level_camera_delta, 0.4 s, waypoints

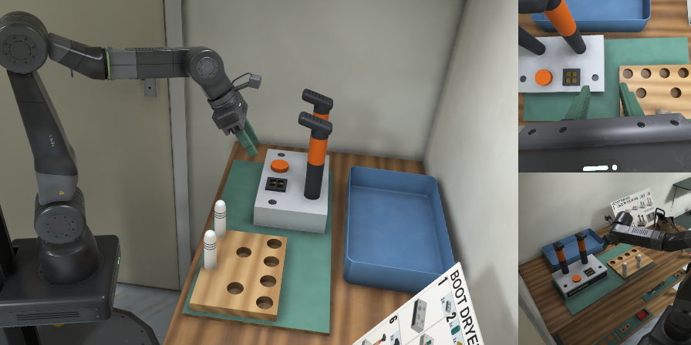R 14 605 1033, 52 86 -3, -7 0 -100, 43. Base. Camera 1673, 3 55 83, 100 -5 0

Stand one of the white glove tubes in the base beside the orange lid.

R417606447500495502500 B500500500
